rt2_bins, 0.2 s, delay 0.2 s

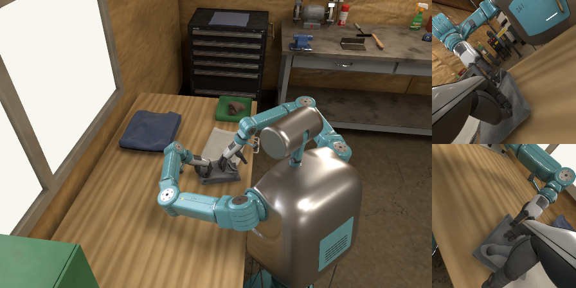R 467 -29 889, -9 -19 -98, 39 89 -21, 96, tips 15 -11 123, 21 104 125, 4 105 125. L 528 97 848, -7 -16 -98, 36 92 -17, 0, tips 15 -41 124, 21 -54 125, 4 -54 125. Base. Camera -405 724 1979, 62 -46 -64, -59 -81 1

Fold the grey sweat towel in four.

0 127 127 120 128 128 128 0 128 128 128 128 128 128 128 128 128 128 128 128 128 128 128 249 128 128 128 128 128 128 128 128 128 128 128 128
